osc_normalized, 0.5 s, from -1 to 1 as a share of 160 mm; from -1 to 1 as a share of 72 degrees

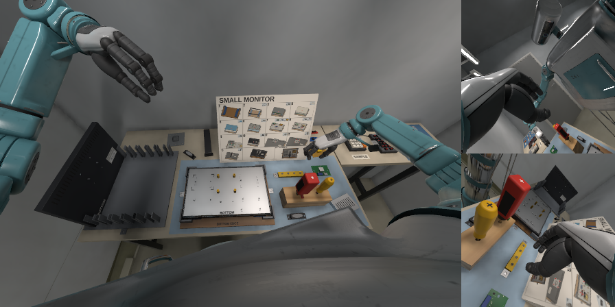R 367 -465 158, 0 0 -100, 26 97 0, 36, tips 15 22 124, 21 72 125, 4 72 125. L 400 58 534, -46 -46 -76, 54 54 -65, 34, tips 15 -22 124, 21 -72 125, 4 -71 125. Base. Head -16 54. Camera 95 -20 714, 56 -16 -81, -27 -96 0

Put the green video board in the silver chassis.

[0.000, 0.000, 0.000, 0.000, 0.000, 0.000, 0.26, 0.000, 0.000, 0.000, 0.000, 0.000, 0.000, 0.000, 0.000, 0.000, 0.003, 0.002, 0.000, 0.000, 0.000, 0.000, 0.28, 0.000, 0.000, 0.000, 0.000, 0.000, 0.000, 0.000, 0.000, 0.000, -0.082, -0.641, 0.016, 0.000, 0.000]
